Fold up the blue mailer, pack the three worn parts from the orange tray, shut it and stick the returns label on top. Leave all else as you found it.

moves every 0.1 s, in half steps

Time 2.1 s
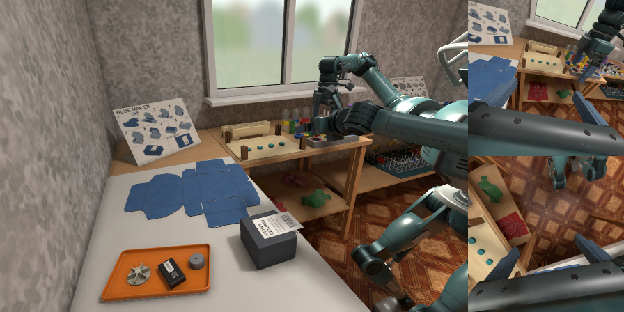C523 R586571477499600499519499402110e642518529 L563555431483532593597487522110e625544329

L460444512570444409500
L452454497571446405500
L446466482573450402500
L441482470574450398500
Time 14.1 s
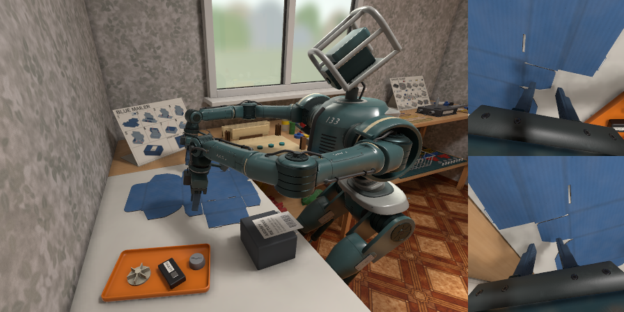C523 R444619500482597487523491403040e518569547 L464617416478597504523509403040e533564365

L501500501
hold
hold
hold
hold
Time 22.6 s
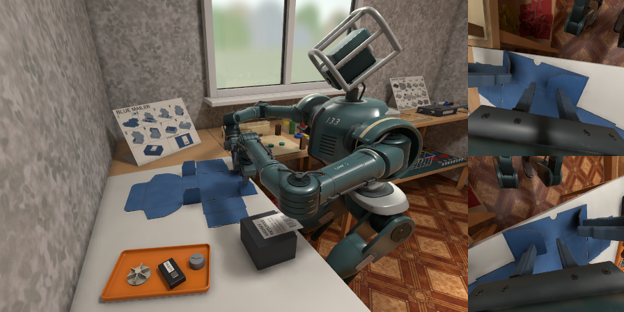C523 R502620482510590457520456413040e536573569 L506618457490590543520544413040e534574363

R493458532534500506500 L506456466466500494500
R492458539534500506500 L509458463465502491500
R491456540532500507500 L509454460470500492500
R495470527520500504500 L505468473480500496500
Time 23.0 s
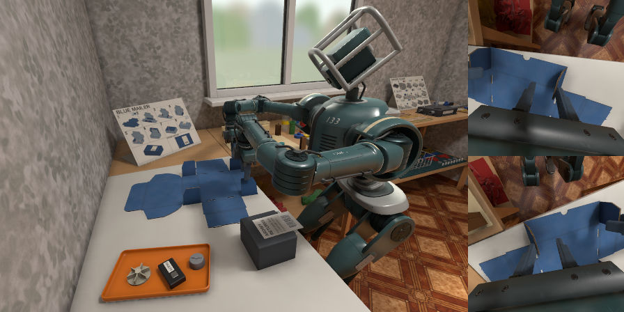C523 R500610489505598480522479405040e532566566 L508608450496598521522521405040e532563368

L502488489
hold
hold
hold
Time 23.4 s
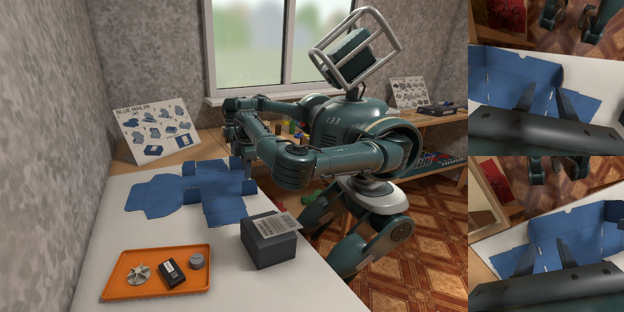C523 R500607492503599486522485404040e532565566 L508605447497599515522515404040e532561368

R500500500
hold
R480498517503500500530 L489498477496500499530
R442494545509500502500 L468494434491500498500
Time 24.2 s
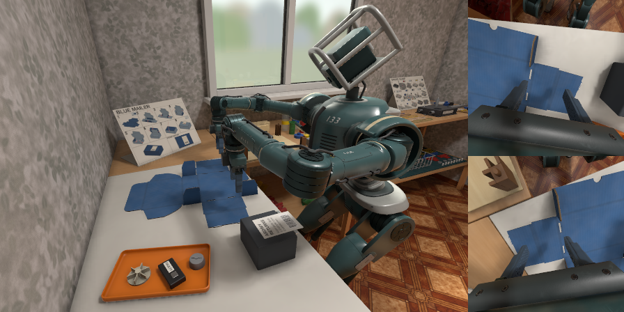C523 R480608507497600492522493403070e532565567 L498607425498600507522507403070e537561357

R419546567498502520500 L468548410
R435552555498502517500 L474552429
R457554537499502513500 L483554453
R478550518499500507500 L491548476
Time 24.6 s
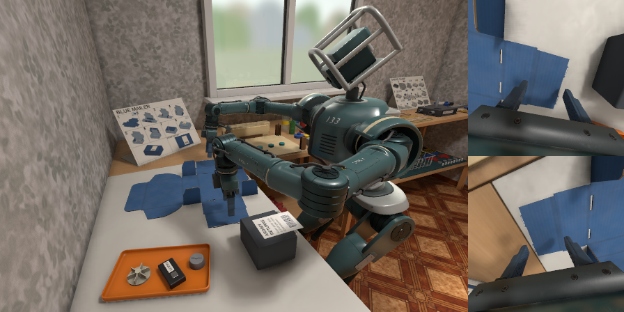C523 R467617518487599491522494403070e535569569 L493616410499600506522506403070e542567350

R492546506 L498544493
R499542501 L500542500
R501532499 L500534500
R501516499
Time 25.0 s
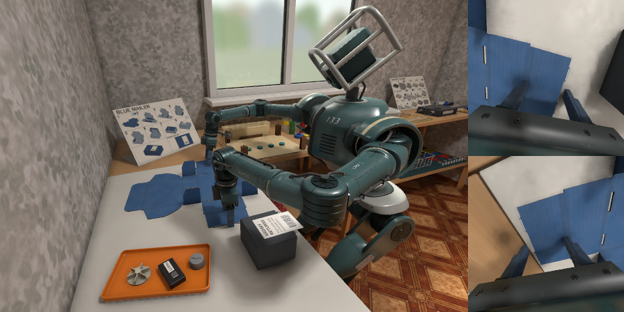C523 R466627519485598490522494403070e535572569 L492626408499600506522506403070e543571349

hold
hold
R504502493 L500502506
R508500488 L499500510
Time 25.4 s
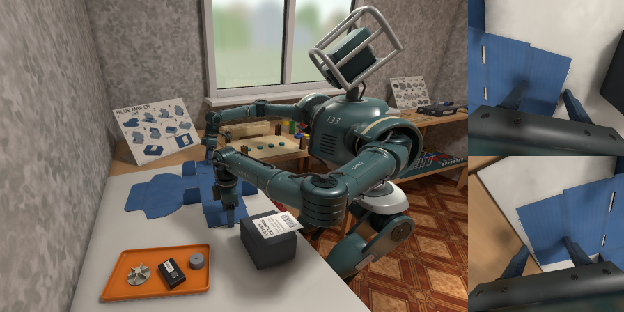C523 R466627519484598491522494403071e535572569 L492626408499600505523505403071e543571350

R508500485 L498500514
R505500488e500494500 L498500514
R503500487e499494499 L498500511
R503500487e499498499 L498498511
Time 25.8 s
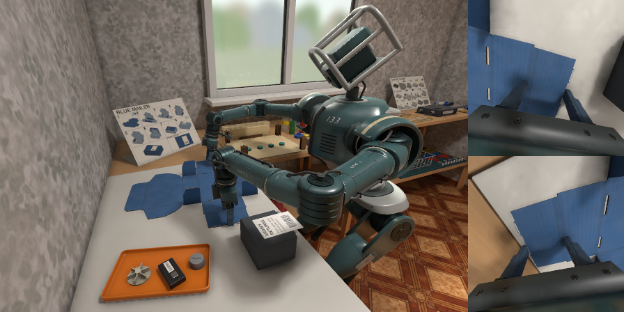C523 R467627517484598491522495403071e535571569 L492626410499600505523505403071e542570351

R502494489e497500497 L498494511
R502490489e500498500 L498488511
R502482489e499494499 L498480511
R502478486e500494500 L499476513
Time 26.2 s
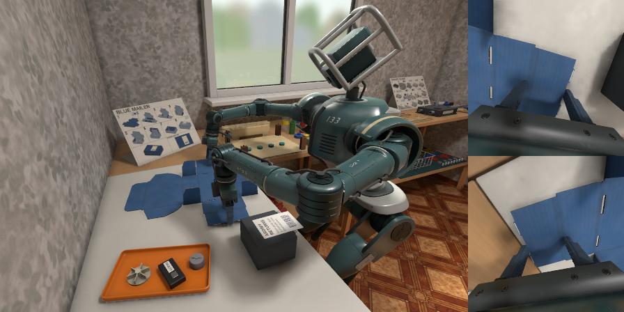C523 R467625517484598492522496403072e535571569 L492623410499600504523504403072e541570351

R503472481e499492499 L498472517
R504468477e496492496 L497468521
R507466468e493490493 L493464529
R509468463e490492491 L492466536
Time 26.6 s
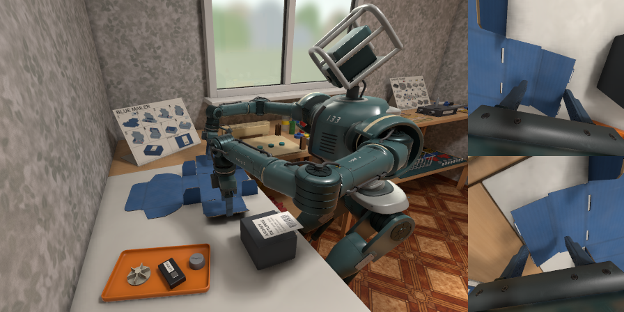C523 R467618515484598493522496402072e534569568 L491617413499600503523503403072e540566353

R510474455e488492489 L490472542
R510482453 L489480546
R511492451 L489488549e483490528
R511500454 L490496547
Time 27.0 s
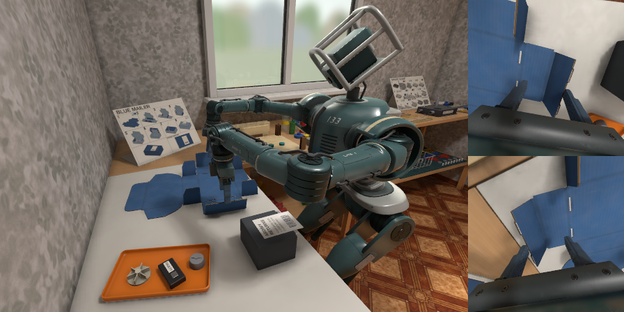C523 R469612508483598493522497402072e531566565 L490611419499600503523503403071e536563359

R510506458 L490504542
R505512473 L493510529
R495514517 L503514484
R487510558 L512510444
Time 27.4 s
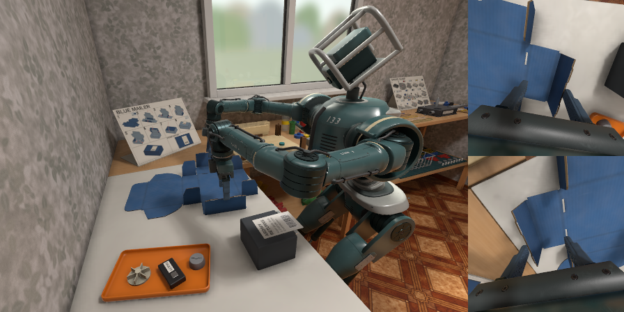C523 R469612507484598492522496403071e530566564 L490610420499600504523504403071e535562361

R490478542 L509476457
R499438504 L500438497
R502444489 L498444514
hold
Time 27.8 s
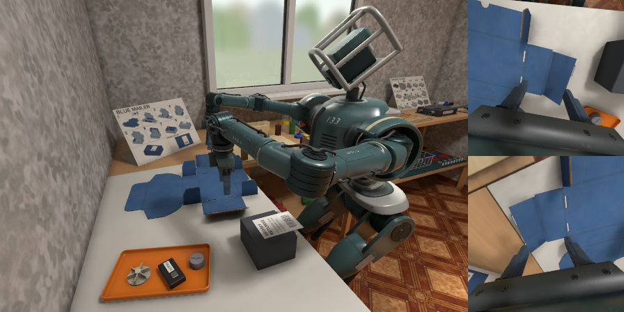C523 R469603509484598491522494403070e531564565 L490602418499600506522506403070e537560358

hold
R500500500
hold
hold
R466502470502500494470e462486456 L530498535493500517470
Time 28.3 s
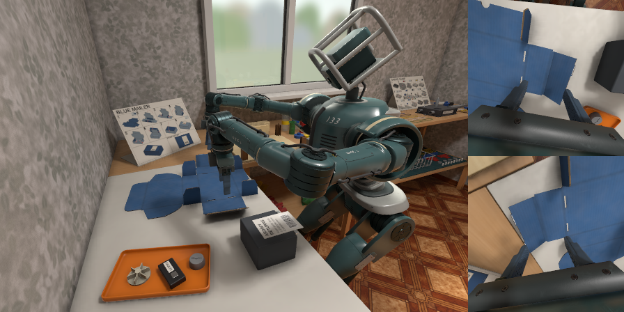C523 R468603509485598491522494403070e531564565 L490602419498600505523506403070e537559358

R431502439506500487500 L562494568487500536500
R414502422510500485500 L577492584484500545500e490462526
R416504426510500485500 L574494579486500543500
R427510435508500488500 L561504567485500541500
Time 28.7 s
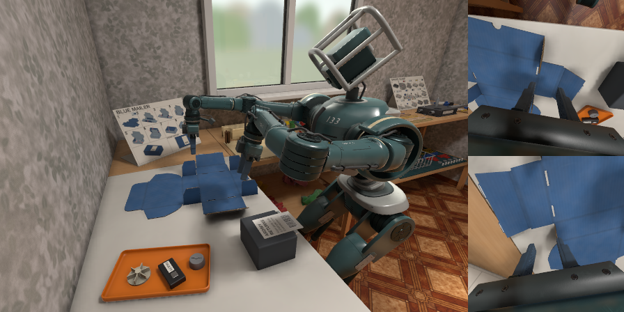C523 R451604494496600497522498402040e516561542 L506601436467594494521501402040e535553363

R437518444508500491500 L544516550488500538500
R455528460505500494500 L527530532489500536500
R477540477 L511540515492500533500
R491550492 L500548506493500529500
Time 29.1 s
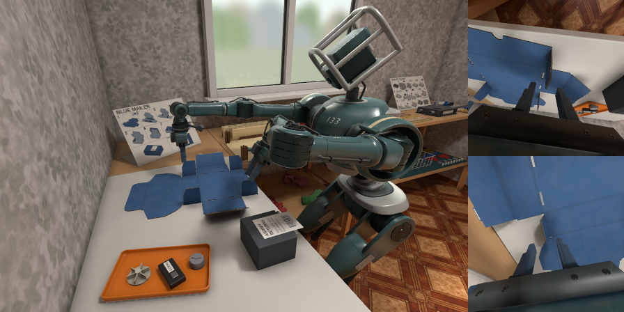C523 R444611487500600499522499402040e510562521 L510607441444582488521500402040e531551374

R497554497501500501500 L499548501495500527500
R499538499 L500536500496500520500
R500518500 L500516500498500511500
L500504500
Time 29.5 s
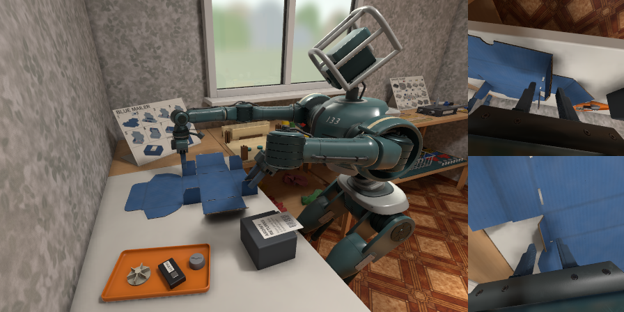C523 R444617486500600500522500402040e510566521 L510613441434574486521500402040e529555379

hold
R500500500500500500460 L500500500501500499460
L500500500
hold
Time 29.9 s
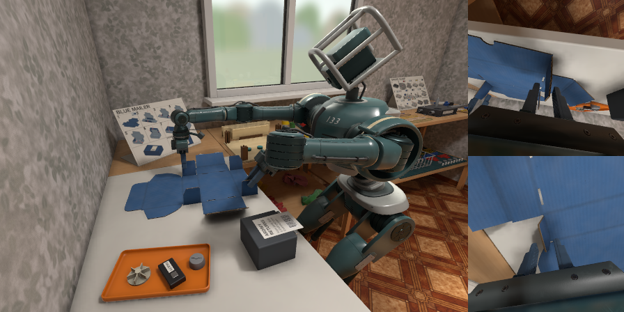C523 R444617486500600500522500402027e510566522 L510613441435574486521501402022e529555378

hold
hold
hold
hold
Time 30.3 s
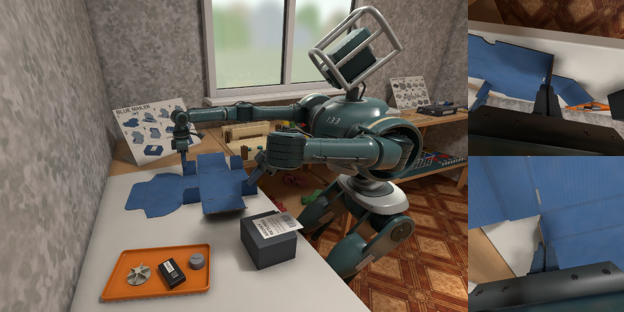C523 R444617486500600500522499402002e510566521 L510613442434574487521501402002e529555378

hold
hold
R499500504500502506500 L496500499
R503496500499502513500 L489496501e502488507
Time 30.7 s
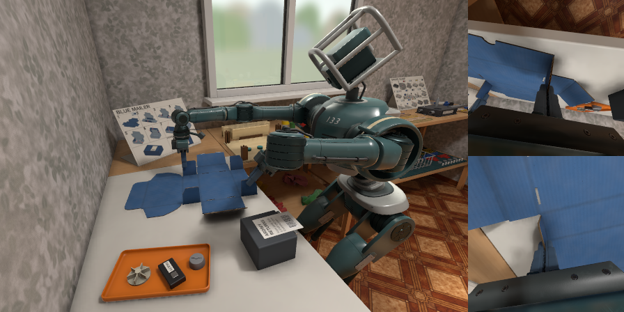C523 R444617486499600499521499402002e510566523 L510613442434574487521501402002e529555378

R507490498497500521500 L480492498e503486503
R514488499495498527500 L473490497499498501500e503490497
R518488500493498529500e523496582 L466490494e504496490
R525490498492498527500 L463492494
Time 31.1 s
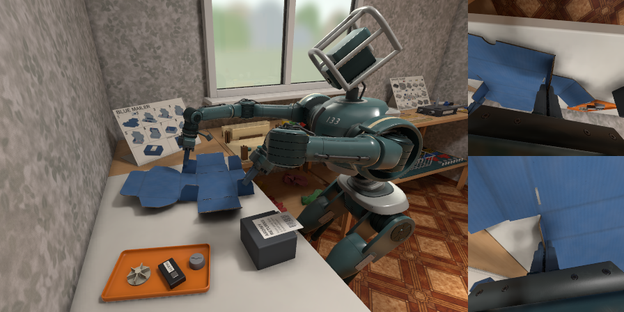C523 R445615487478597497519502402002e514566537 L506612441437576486519498402002e530553377

R528492495492496525500 L460492494503494505500
R528494495491494522500 L459494495503494503500
R528496493491492519500 L460498497505494494500
R528498493493492517500 L463502497510494482500
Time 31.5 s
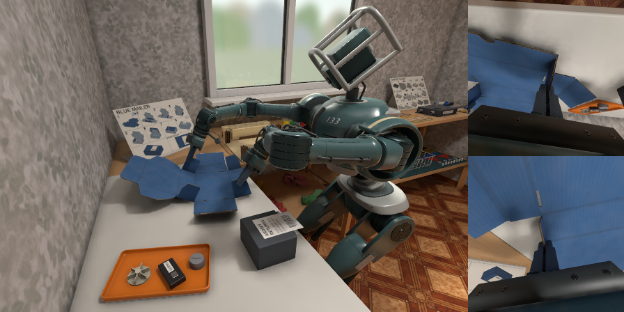C523 R447612488456590493518501402002e520566550 L501612440442580486519497402003e531553374

R526500491494492516500 L463506497513494474500
R526502491494492513500 L463514497512494468500
R525504493495492512500 L463522497511494467500
R525504493496492510500 L466530496511494467500
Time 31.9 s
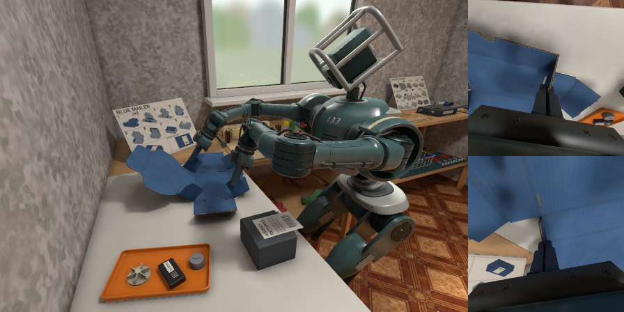C523 R451611489440579490518501402002e524568557 L496612439467594492519498402004e531556371

R524504491496492510500 L469538496511494467500
R524506491496492510500 L473548497511494464500e492530512
R522506490498490509500 L480554498509494463500e491534516
R521504489498490506500 L486560501508494464500
